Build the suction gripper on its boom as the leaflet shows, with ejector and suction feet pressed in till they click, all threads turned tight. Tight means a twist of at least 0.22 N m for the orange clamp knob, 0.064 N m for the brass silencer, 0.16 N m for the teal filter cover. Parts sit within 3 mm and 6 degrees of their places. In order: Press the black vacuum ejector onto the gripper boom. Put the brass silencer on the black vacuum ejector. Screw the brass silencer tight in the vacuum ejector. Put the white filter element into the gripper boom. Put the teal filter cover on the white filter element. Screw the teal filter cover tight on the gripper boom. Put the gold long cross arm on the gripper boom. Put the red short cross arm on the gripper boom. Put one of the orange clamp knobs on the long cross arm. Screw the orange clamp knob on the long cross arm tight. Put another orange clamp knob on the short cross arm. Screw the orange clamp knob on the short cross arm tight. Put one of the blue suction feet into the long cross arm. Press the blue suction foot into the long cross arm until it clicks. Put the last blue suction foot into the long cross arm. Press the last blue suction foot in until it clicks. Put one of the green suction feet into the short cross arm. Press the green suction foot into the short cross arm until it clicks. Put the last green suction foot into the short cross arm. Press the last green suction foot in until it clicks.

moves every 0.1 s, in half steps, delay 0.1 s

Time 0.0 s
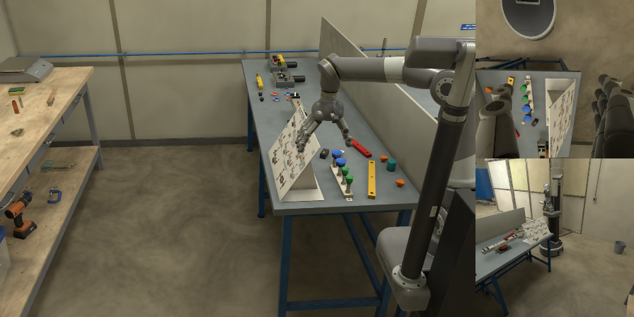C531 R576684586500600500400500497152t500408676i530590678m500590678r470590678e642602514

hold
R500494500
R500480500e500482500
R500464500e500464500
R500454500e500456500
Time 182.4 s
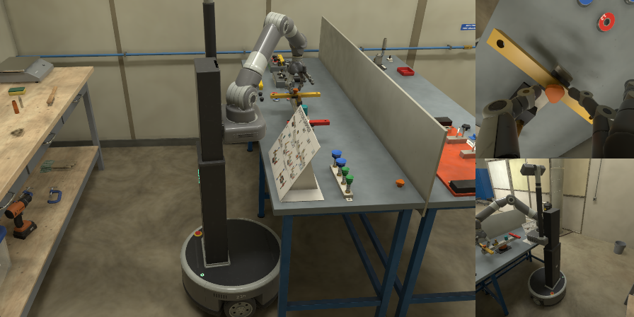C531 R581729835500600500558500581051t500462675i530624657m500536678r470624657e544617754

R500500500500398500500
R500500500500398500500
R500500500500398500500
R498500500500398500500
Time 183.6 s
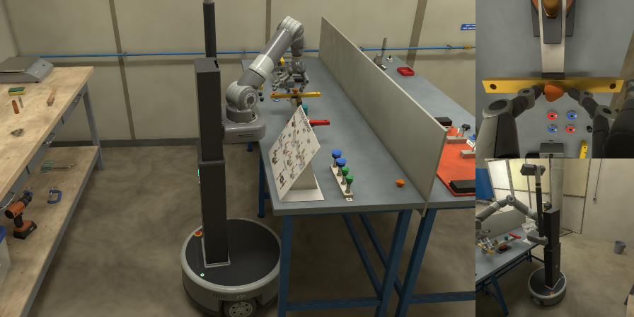C531 R580729835500600500400500493049t500463676i530624657m500535678r470624657e557622746

Rt500512500m500488500
Rt500506498i500499502m500492497r500499501
R500500500500500500500t500513495i500495504m500481493r500493505
Rt500519492i500493506m500472487r500493506
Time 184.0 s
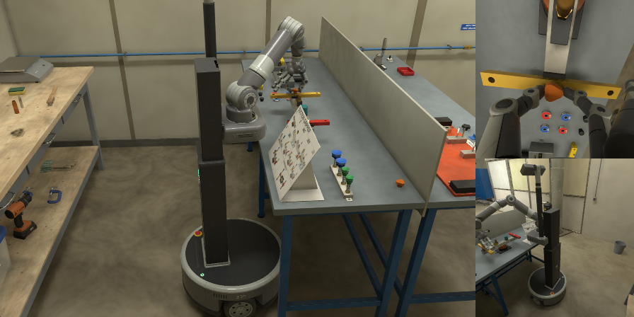C531 R580730834500600500401500487030t500471676i530623658m500525677r470622659e558622746

R500498500500502500500t500522491i500492506m500469486r500492506
R500498500500532500500t500524491i500492506m500466484r500492506
R500496502500574500500t500520492i500492506m500470487r500492506
R500496502500598500500t500514495i500492505m500478492r500492505
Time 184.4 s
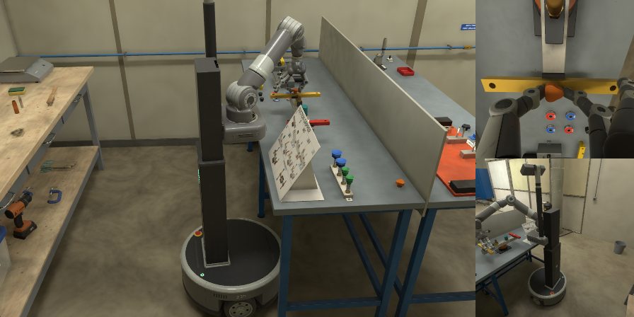C531 R580730835500600500400500505028t500472675i530614665m500524677r470614665e557622746

R500496502500604500500t500516494i500492505m500475490r500492505
R500498502500604500500t500521492i500492505m500469486r500492505
R500498502500604500500t500524490i500492505m500465483r500492505
R500496502500602500500t500525490i500492504m500463482r500492504
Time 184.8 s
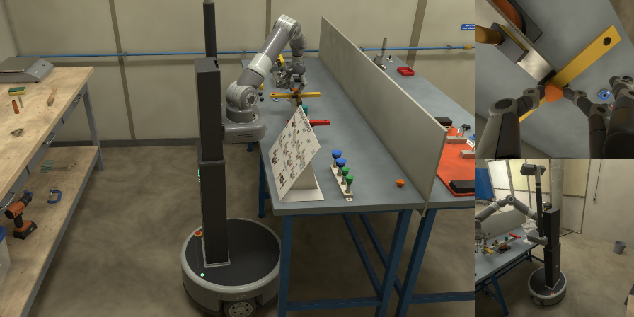C531 R581730835500600500434500575028t500472675i530605671m500524677r470604672e553620749

R500496500500602500500i500492504r500493503
R500496500500604500500i500493503m500464482r500495502
R500496500500604500500i500496502r500497501
R500496500500604500500
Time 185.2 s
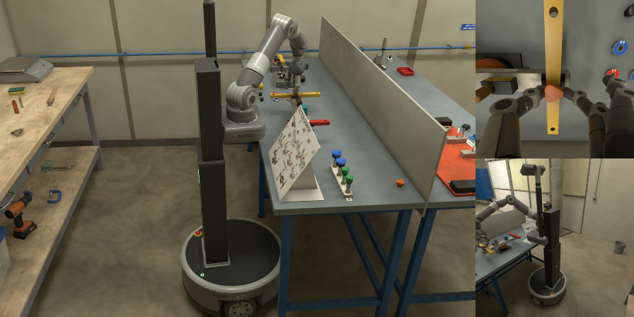C531 R581730835500600500508500600028t500472675i530596676m500524677r470596675e548619752

R498496500500602500500
R498496500500602500500
R498496500500604500500
R498496500500604500500
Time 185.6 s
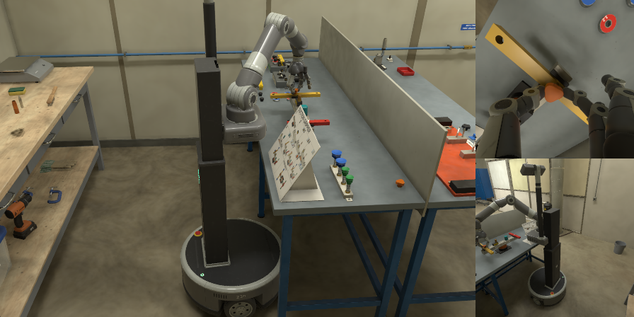C531 R582730835500600500577500564028t500472675i530595676m500524677r470595676e543618755

R498496500500602500500
R496496499500602500500
R496496499500606500500
R496498499500608500500
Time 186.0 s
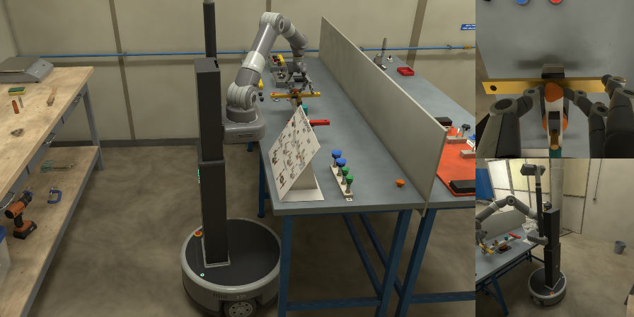C531 R582730834500600500599500489028t500472675i530595676m500524677r470595676e537617758

R496498501500608500500
R496496501500602500500t500520492m500470487
R498496502500566500500t500508498m500488497
R498496502500524500500t500499500m500501500
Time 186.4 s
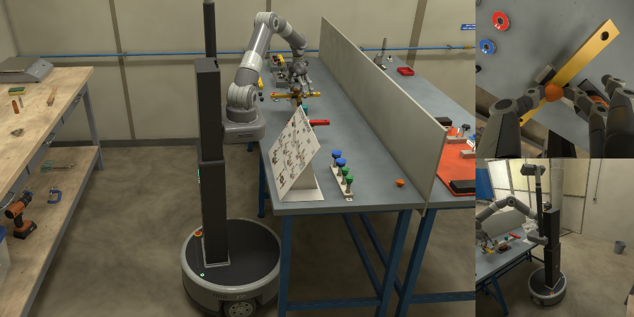C531 R581730834500600500563500422028t500472675i530595676m500524677r470595676e531617761

Rt500498500m500501500
Rt500496500m500502500
R500500500t500495500m500502499
R500500500500494500500t500492500i500514493m500508499r500513493
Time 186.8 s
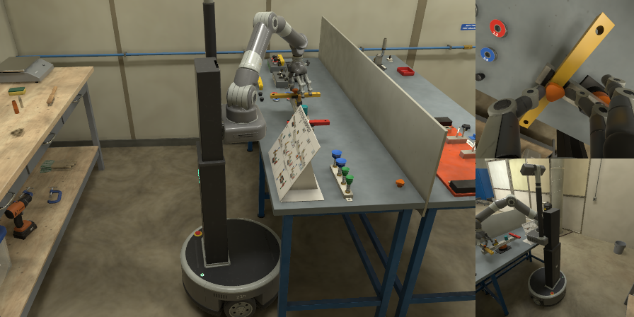C531 R581730834500600500559500419037t500469675i530595676m500529678r470595676e530617761

R500500500500456500500t500493500i500517491m500509500r500517491
R500500500500414500500i500517490r500521487
R500500502500394500500i500516489m500502501r500517489
R500500502500392500500i500513490r500513491
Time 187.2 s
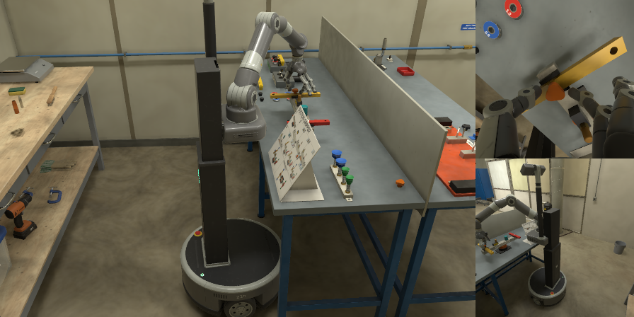C531 R581730834500600500593500462051t500462675i530615665m500537678r470617663e534617759

R500500500500394500500i500509492r500507494
R500500500500396500500
R500500500500396500500i500503497r500503497
R500500500500396502500i500503497r500503497
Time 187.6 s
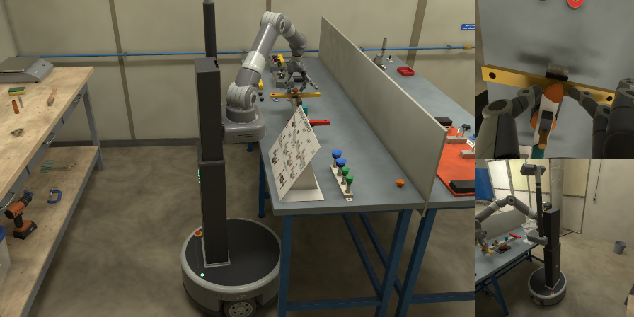C531 R581730835500600500595500532051t500462675i530619662m500536678r470620661e538617757

R502500502500396502500i500503497r500503497
R502500502500398500500i500506495m500499500r500504496
R500498502500426500500t500508500m500491500
R500498502500468500500t500511500m500488500
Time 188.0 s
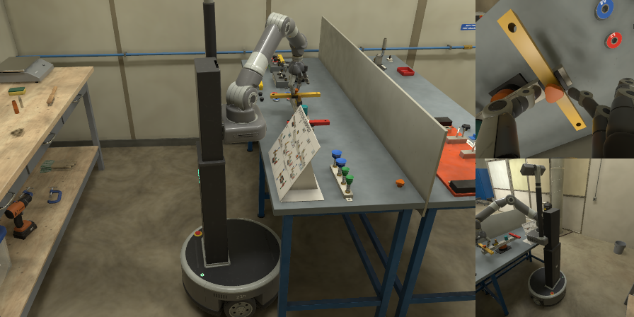C531 R581730835500600500545500589050t500462675i530620661m500536678r470619662e544618754

Rt500511501m500488500
Rt500504501m500495500
Rt500501500m500498499
Rt500510496i500498502m500483494r500503497
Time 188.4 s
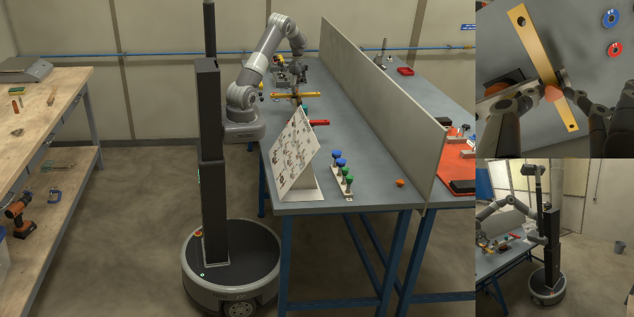C531 R581729835500600500538500592032t500470677i530625657m500526679r470619662e545618754

Rt500519492i500494505m500470487r500499500
Rt500523491i500490508m500466484r500496503
R500500500500510500500r500495504
R500500498500548500500t500524491i500492506m500465484r500496503
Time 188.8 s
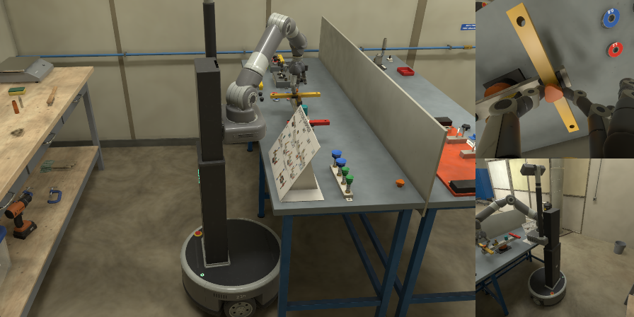C531 R581730835500600500541500591029t500472675i530616664m500524677r470612668e545618754

R500500498500586500500i500492505m500464484r500498502
R500500498500602500500i500492505m500464483r500498501
R500498498500604500500i500492505r500498501
R498498498500600500500i500492505
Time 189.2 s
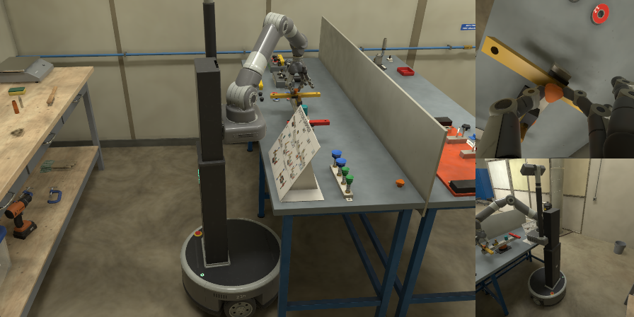C531 R582730835500600500591500542028t500472675i530607670m500524677r470606672e540617756

R498500498500592500500i500492505m500464484
R498498498500580500500
R498498500500564500500
R499498506500536498500i500498501m500467484r500504497
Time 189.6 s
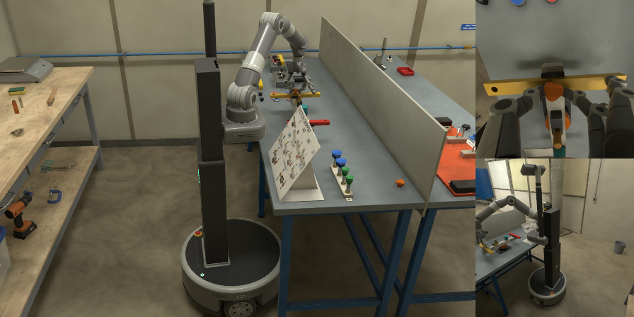C531 R581730833500600499599500483025t500473675i530599675m500521677r470603673e536617758

Rt500522492i500499500m500470486
Rt500520493m500472488
R502498511t500519493i500499500m500474488
R500502502500500500500t500518494i500497501m500475490
hold
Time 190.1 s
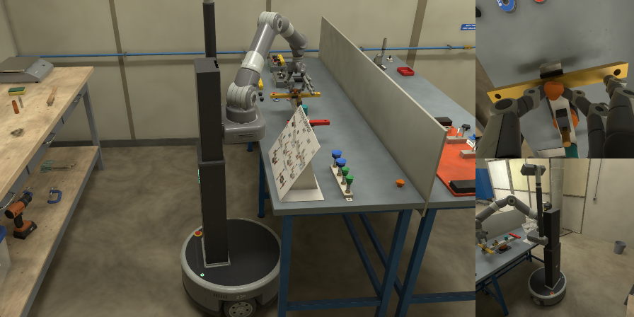C531 R581730833500600499598500479025t500473675i530597675m500521677r470601674e535616758

hold
hold
R500500500
hold
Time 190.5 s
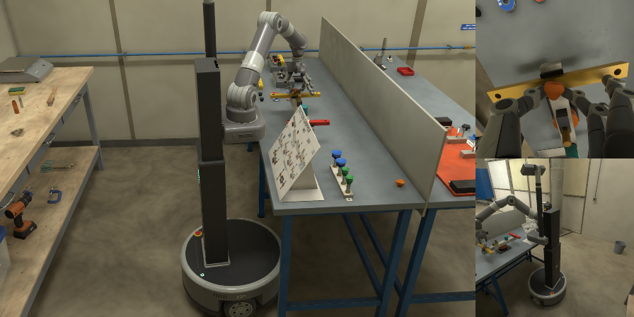C531 R581730833500600499598500478024t500474675i530595676m500521677r470601674e535616758

hold
hold
R500500500
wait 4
R503500507t500509497m500487495r500503498
R504498511502500500500t500501500m500499500r500501500
R504498513t500499500m500501500
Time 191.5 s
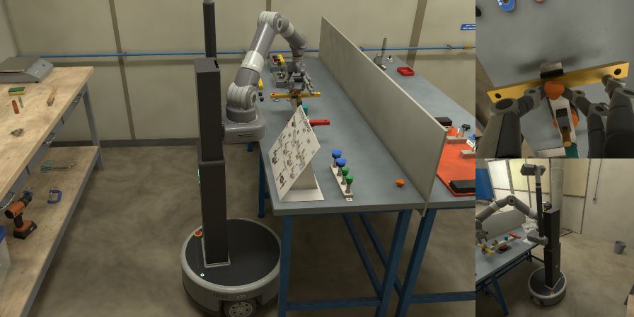C531 R581730833500600499598500479025t500473675i530595676m500522677r470601675e535616758

Rt500498500m500502500
Rt500497500m500503500
R501496504t500493500i500508496m500509500r500507496
R500474500t500490500i500517491m500512500r500513491
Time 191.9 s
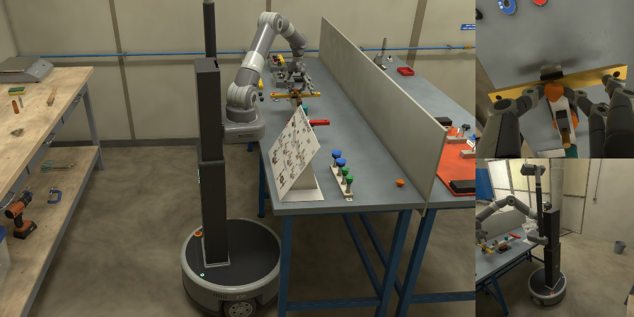C531 R581730834500600500598500479034t500469676i530596676m500526678r470602674e535617758

R501452494i500517490r500511492
R502436478500496500500t500497500i500516489m500505500r500510492
R506436456500488500500t500499500i500514490r500512491
R510456425500480500500i500511492r500510492
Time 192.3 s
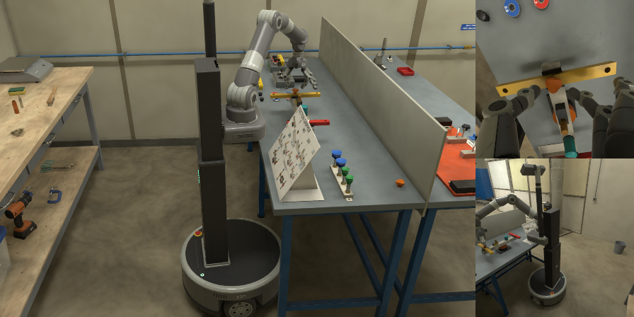C531 R582719831500600500598500481053t500461676i530616664m500537678r470615665e533610752

R515480397498472502500r500507494
R518496385498468502500i500502498
R518500385500468500500i500501499
R516500385500470500500i500503497
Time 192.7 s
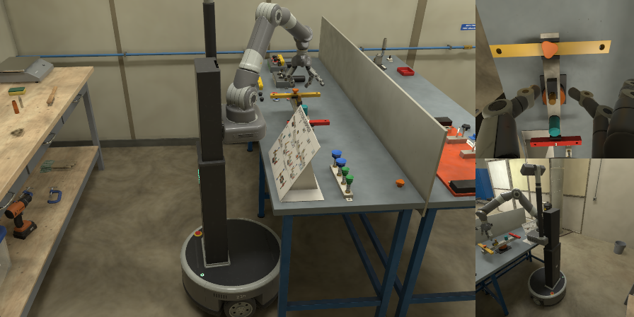C531 R585715812500600500600500500053t500461676i530623659m500537678r470624658e532602740

R516498385498470502500
R518500385498468502500
R520502386498468500500
R521504386498470500500
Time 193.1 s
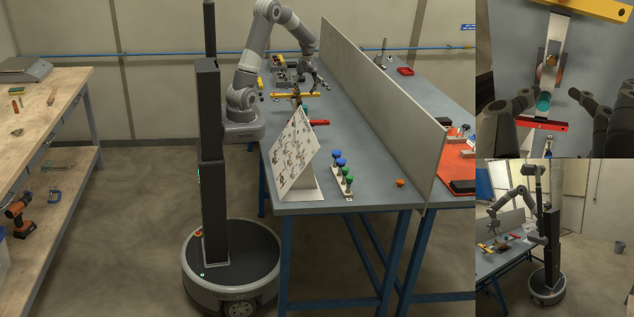C531 R589715783500600501596500527053t500461676i530622659m500537678r470624657e528594722

R527506387498470502500
R535510389498468502500
R539512391498466500500
R542514394498466500500
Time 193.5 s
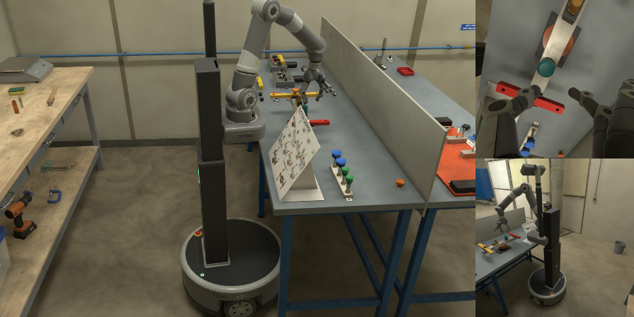C531 R596717758500600501587500550053t500461676i530622659m500537678r470624657e527591713

R546516395498468500500
R554520398498468500500
R557522401498468500500
R561524406498468500500
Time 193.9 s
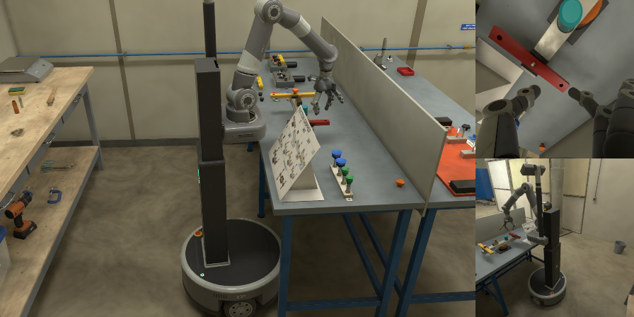C531 R605720738500600500573500568053t500461676i530622659m500537678r470624657e531592709

R564526406498466500500
R564528406500466500500
R566528409500468498500
R566528409498468498500
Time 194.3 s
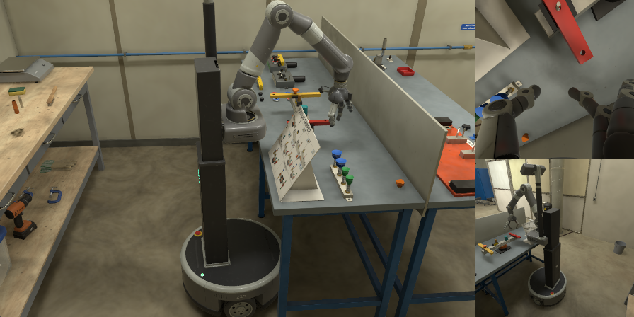C531 R621726715499600501550500586053t500461676i530622659m500537678r470624657e545597703

R566526409498468498500
R566526409500468498500
R566528409500468500500
R566528409498468500500
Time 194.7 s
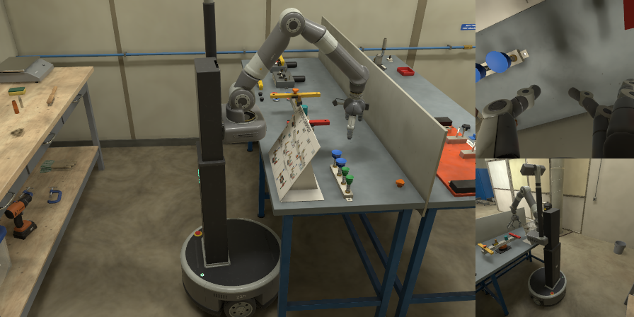C531 R636733694499600501527500596053t500461676i530622659m500537678r470624657e559605694

R566528409498468498500
R564528408500468498500e549548456
R564528408500468498500
R566528409498468498500
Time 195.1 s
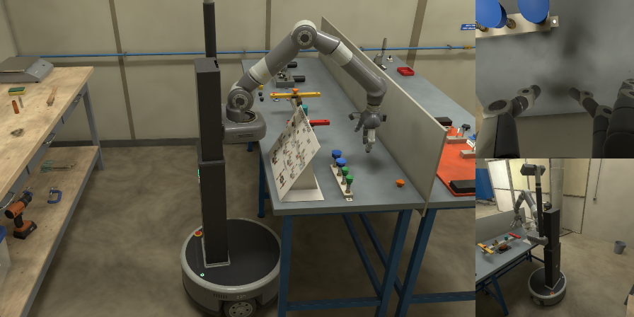C531 R650739674499600501502500600053t500461676i530622659m500537678r470624657e571617684

R566528409498468498500
R566526409500468498500
R566526411500468498500
R563528412498468498500
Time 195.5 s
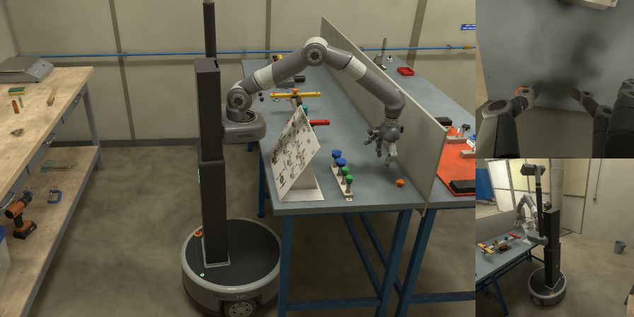C531 R663744656499600500480499598053t500461676i530622659m500537678r470624657e578629675

R558528419498472498500
R544526441498480498500
R527522464498488498500
R513512486498494498500
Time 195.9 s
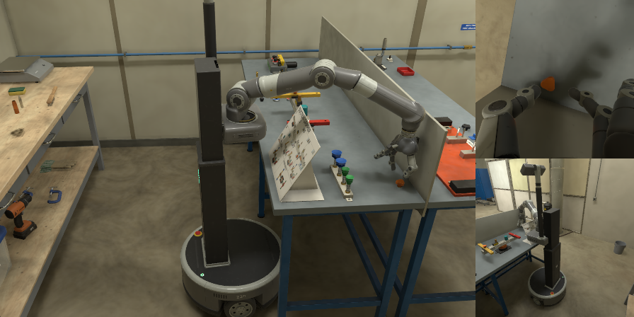C531 R676751638499600500459499591053t500461676i530622659m500537678r470624657e587652665

hold
R500500500500500498500
hold
R500502500
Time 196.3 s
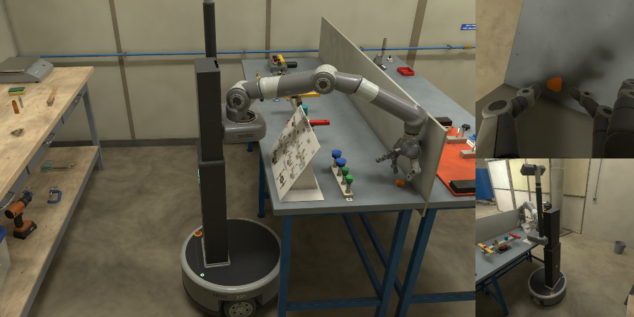C531 R677752637500600500457500590053t500461676i530622659m500537678r470624657e587652665

R500520498501500494500
R498538498504498491500
R498544498504498491500
R500538500504500491500t500504500i500502498m500496500
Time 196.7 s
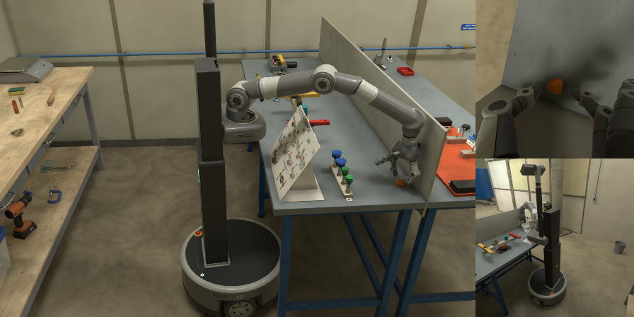C531 R677758637504600502457500590053t500461676i530622659m500537678r470624657e586652662

R500522502503500494500t500512500m500488500
R500506500t500512500m500488500
Rt500512500m500489500
Rt500507498i500502498m500489497r500498502
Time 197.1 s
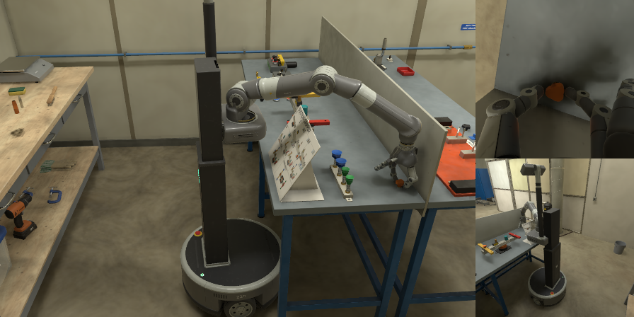C531 R677762637507600503457500590035t500469676i530621660m500528678r470624657e586652661

Rt500516494i500499501m500474490r500494505
Rt500525489i500495504m500461481r500493506
Rt500523490i500493506m500464483r500492506
Rt500523491i500492506m500464483r500492506
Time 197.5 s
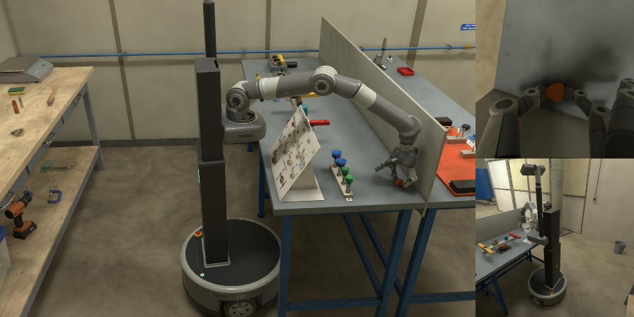C531 R677762637507600503457500590029t500473675i530619662m500525678r470620661e586652661

R498496500i500492506r500492506
R495482505500502500500i500493505r500492505
R487466516500504500500r500492505
R466458540500510500500i500498501r500492505
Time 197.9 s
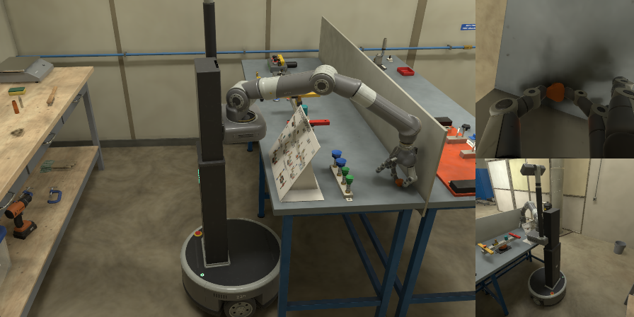C531 R676759638507600503458500591028t500474675i530609670m500525678r470609669e584648662

R446462561500518500500r500492505
R433462573500520500500i500499500r500492504
R430462578500522500500t500522492i500497502r500494503
R430460582502522502500i500495503r500496502
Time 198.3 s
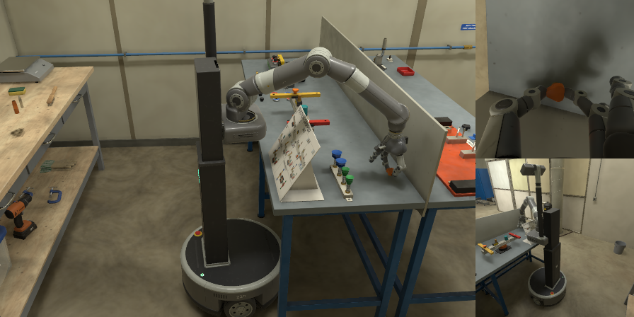C531 R664751651509600502470501595028t500474675i530606671m500525678r470599674e575627670

R428460582502522502500r500496502
R428462580500524502500
R428462580500522502500e450438562
R430462582502522502500i500499500r500499500
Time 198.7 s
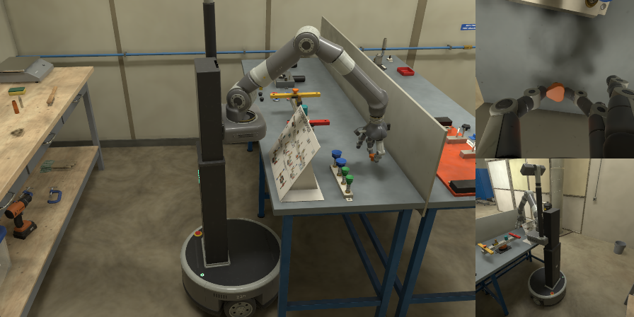C531 R650743667509600500485501599028t500473675i530602673m500525678r470595676e566614679

R430462580502522502500
R430462578502522502500i500498501
R430462580501522504500i500496502m500464484
R430462582499522504500
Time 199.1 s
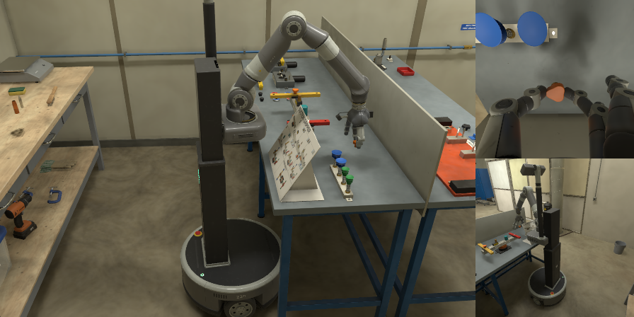C531 R634735685510600500503500600028t500473675i530601674m500525678r470594676e553602691

R430462582500524502500
R428464582500524502500
R428470582502524502500
R429476584502528502500
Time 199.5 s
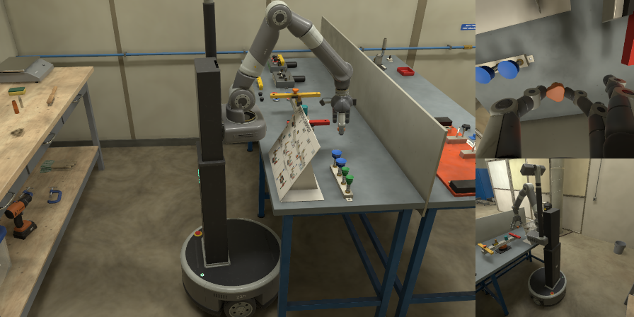C531 R616726705509600497523501597028t500473675i530598675m500525678r470594676e534592700

R429482586500530502500
R427488586500530502500
R425492584502532502500
R428496582502534502500
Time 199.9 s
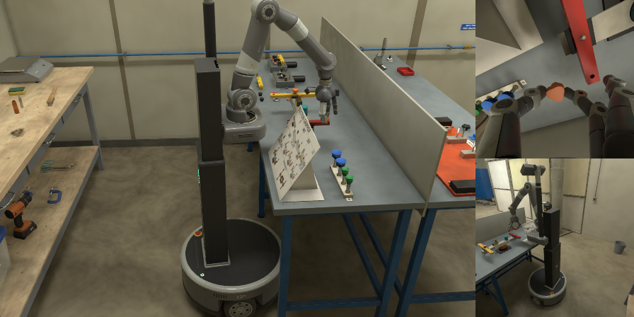C531 R600722724508600495545501589028t500473675i530598675m500525678r470594676e522589704

R433500577502532500500
R451508556502522500500
R472516531502512502500
R490514512
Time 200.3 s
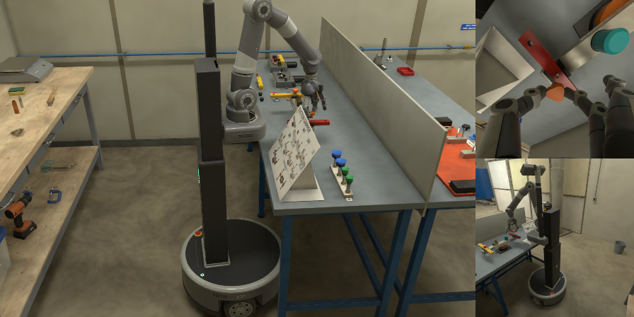C531 R588723737507600494562500579028t500473675i530598675m500525678r470594676e518588705

hold
hold
R500500500
hold
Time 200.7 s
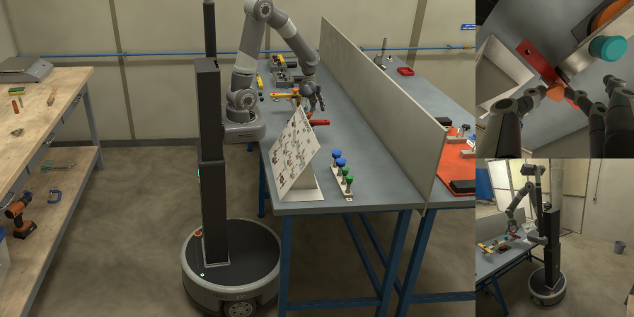C531 R586724739506600495563500578028t500473675i530598675m500525678r470594676e519588706

R500502500
R500504500
R500504500
R500504500
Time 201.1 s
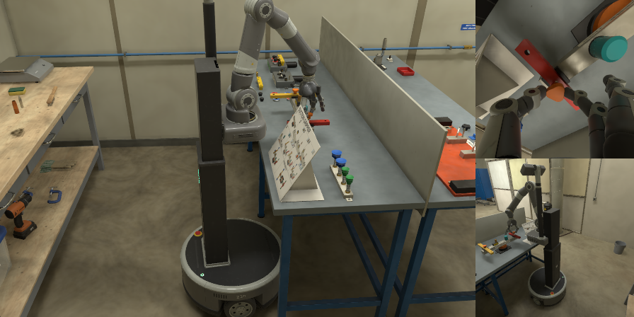C531 R586725739506600495563500578028t500473675i530598675m500525678r470594676e520589706

R500506500
R500510500
R500512500
R500510498
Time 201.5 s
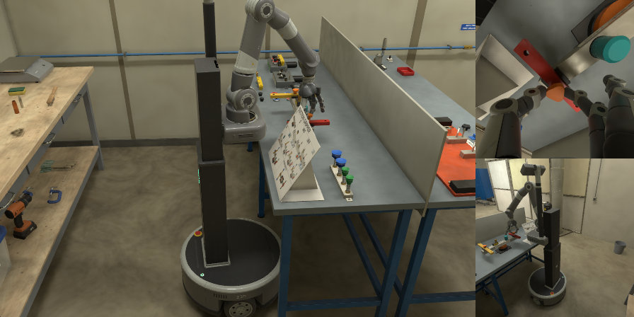C531 R586727739506600495563500578028t500473675i530598675m500525678r470594676e521589707

R500510498
R500510500
R500500500
hold
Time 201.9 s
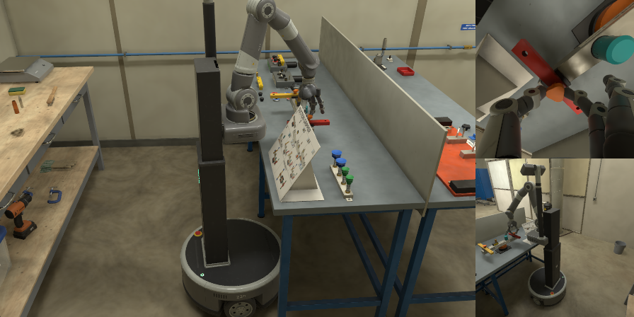C531 R586728739506600495563500578028t500473675i530598675m500525678r470594676e522589707

hold
hold
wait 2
R500500500498542500500
R500500502498582500500
